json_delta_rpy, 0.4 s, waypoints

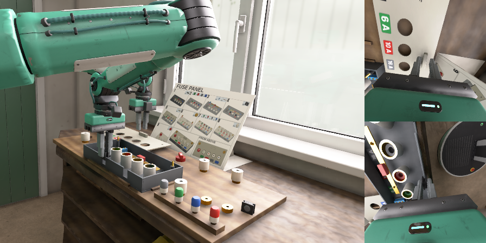R 455 -39 854, -1 0 -100, -100 0 1, 12. L 745 164 856, 0 0 -100, 100 0 0, 23. Base. Camera 40 -778 1145, 69 69 -21, 71 -70 8

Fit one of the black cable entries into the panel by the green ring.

{"right": {"position": {"x": 0.0, "y": 0.5, "z": -16.3}, "grip": 0.00}, "left": {"position": {"x": 0.1, "y": 0.1, "z": -0.1}}}
